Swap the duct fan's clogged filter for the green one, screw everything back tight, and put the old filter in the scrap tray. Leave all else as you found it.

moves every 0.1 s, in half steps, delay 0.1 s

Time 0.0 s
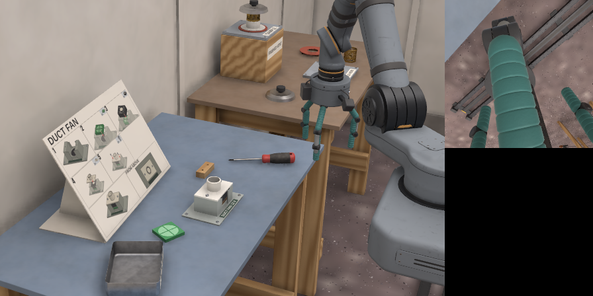C527 R569698643500600499539500592128e579578608

hold
B500496500
B500485500
B500471500
B500457500
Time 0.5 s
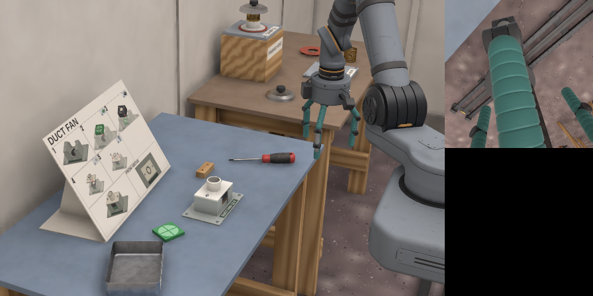C527 R570697645500600500539500592128e580578610

B500447500
B500441499
B500440499
B500443500
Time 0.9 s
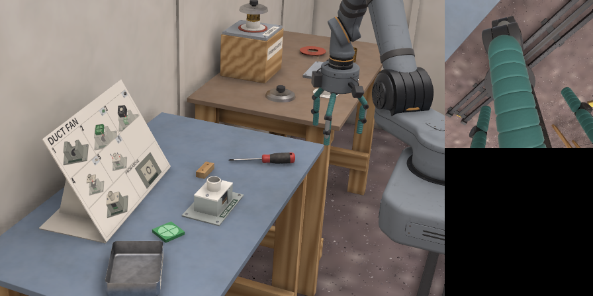C527 R580698668500600500540500592128e588578629

B500450500
B500460500
B500473500
B500488500
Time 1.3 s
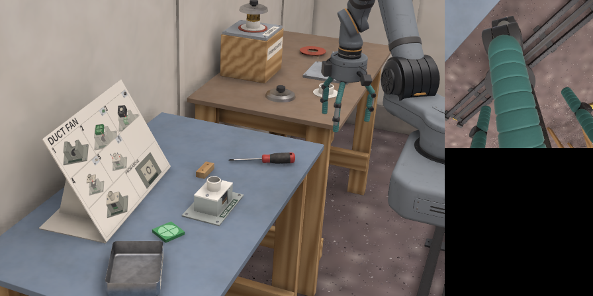C527 R589698687500600499539501592128e597578650

hold
hold
R490502503502506503460 B500499500
R482510513502516508460
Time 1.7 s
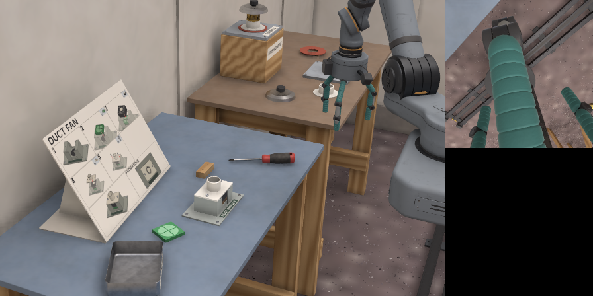C527 R588697687500600500540500592128e599578652

R471518522498526517460
R458520523497532527460
R452520521496534537460
R451520524493534543460
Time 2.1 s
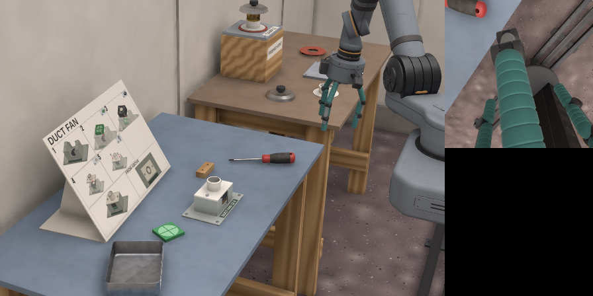C527 R581701692485599500557509582103e600580657

R455520526490534550460
R455518526488534551468
R457516525488532551500
R458516523485530550500
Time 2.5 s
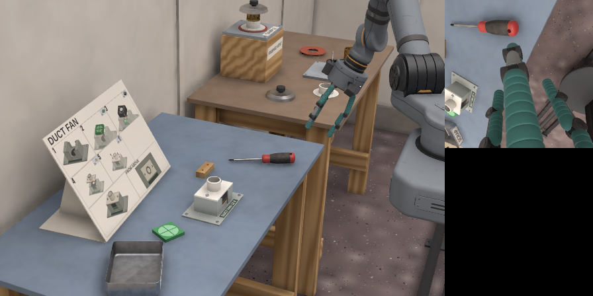C527 R571706697453588499568537563067e608588667

R461518525481528551500
R463520524477526553500
R464522521476524554500
R466526517475524552500
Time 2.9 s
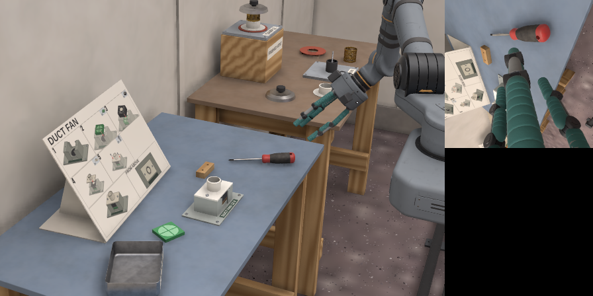C527 R563710701424565498559569541058e617605678

R470530515473520548500
R473534513471518549500
R478540510471514545500
R486544508474512534500
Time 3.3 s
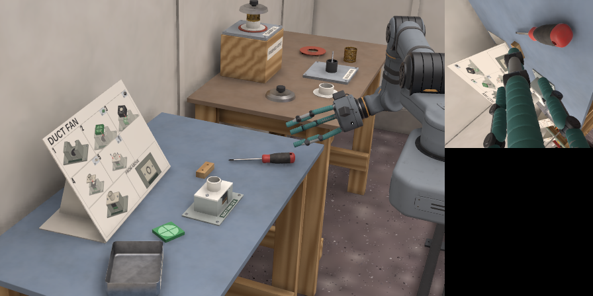C527 R556717704406535499535592516058e624632685

R490542503478508522500
R494536501486506513500
R497526499494504506500
R500516500
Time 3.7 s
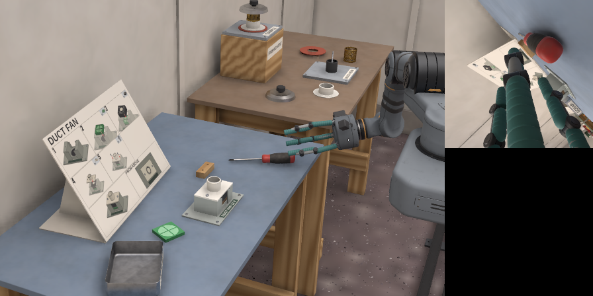C527 R554725705402521499521598501058e626655682

hold
R500502500499502498500
hold
hold
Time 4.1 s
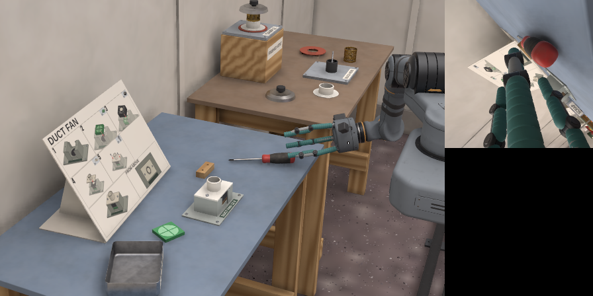C527 R554727705402521500521598500058e626657682

hold
R499504503
R499506503
R499508503
R500510504
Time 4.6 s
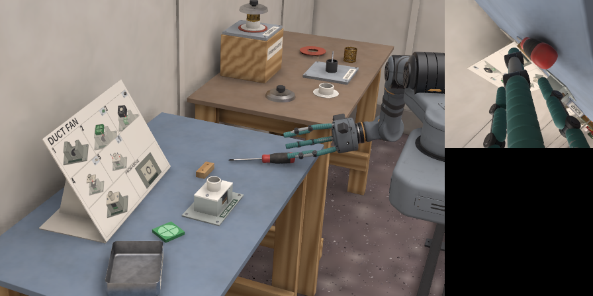C527 R554727705402521500521598500057e626658681

R500512504499500503500
R501512502
R500510500500500500500
R500510500
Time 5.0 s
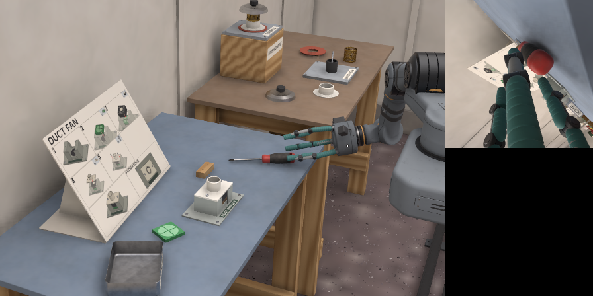C527 R554730706402520499520598500058e626662680

R500512500
R500514500
R501512502
R501510502
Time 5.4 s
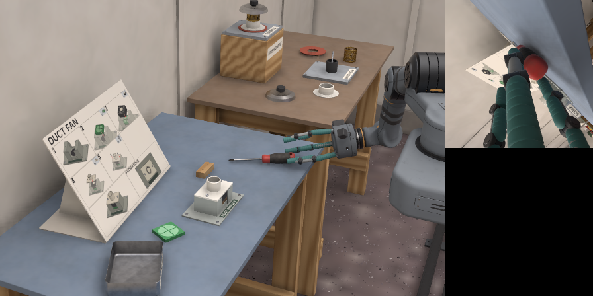C527 R554732706402520499520598500058e626665679

R500512500
R500512500
R500510500
R500508500
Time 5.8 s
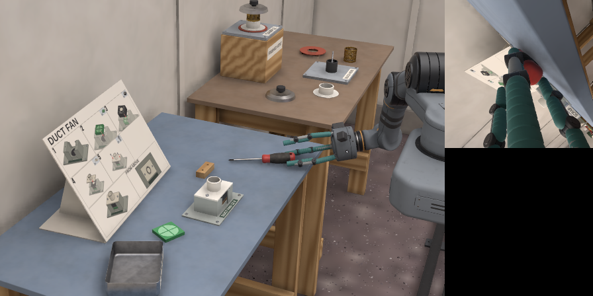C527 R554734706402520499520598500058e626669677

R500508500
R500508500
R500500500
hold
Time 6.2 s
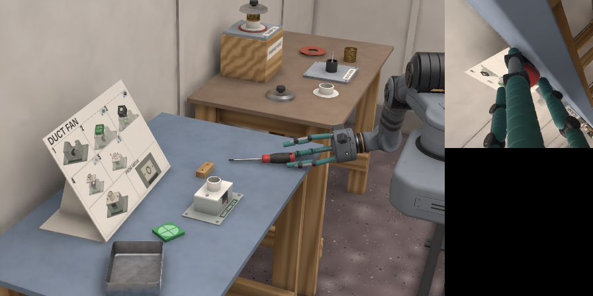C527 R554735706402520499520598500057e626671676

hold
hold
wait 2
R498502501500500500474
hold
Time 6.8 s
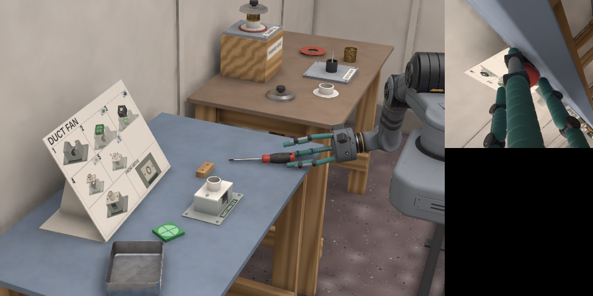C527 R554735706402520499520598500058e626670676

R500504500
hold
hold
R500500500
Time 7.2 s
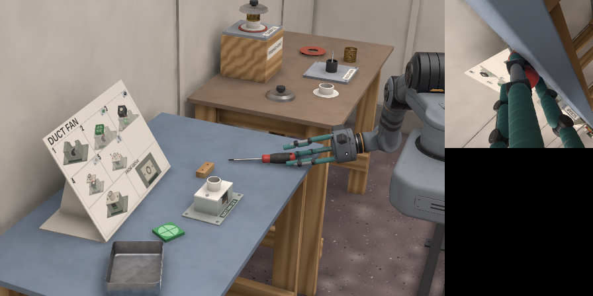C527 R554736706402520499520598500038e626671676

hold
hold
R502498499500502500504
R508496498500504500500
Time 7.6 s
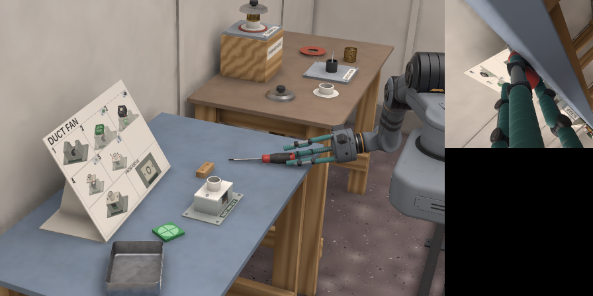C527 R554736706402521499521598500037e626671676

R523494491500510500500
R539494487500518500500
R553496480501526502500
R562496475501528502500
